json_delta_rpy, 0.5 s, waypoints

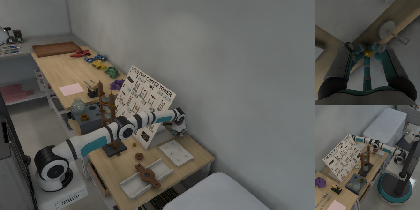R 906 98 23, 36 26 -89, 93 -5 36, 30, tips 0 -20 148, 18 -7 149, 17 23 147, -13 15 148, -20 -6 147. Base. Camera 35 -762 1012, 51 67 -54, 82 -57 6

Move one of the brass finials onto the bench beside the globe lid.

{"arm": {"position": {"x": 0.2, "y": 0.9, "z": 18.0}, "rotation": {"roll": -0.2, "pitch": 0.1, "yaw": 0.0}, "grip": 0.09, "thumb": {"thumb_x": 0.0, "thumb_y": 0.6, "thumb_z": -0.6}, "index": {"index_x": -5.6, "index_y": 6.7, "index_z": -3.6}, "middle": {"middle_x": 0.0, "middle_y": -0.2, "middle_z": 0.0}, "ring": {"ring_x": 10.1, "ring_y": -4.4, "ring_z": -4.4}, "little": {"little_x": -0.2, "little_y": -0.3, "little_z": -0.2}}, "base": {"forward": 0.3, "left": -0.1, "turn_left": 0.0}}
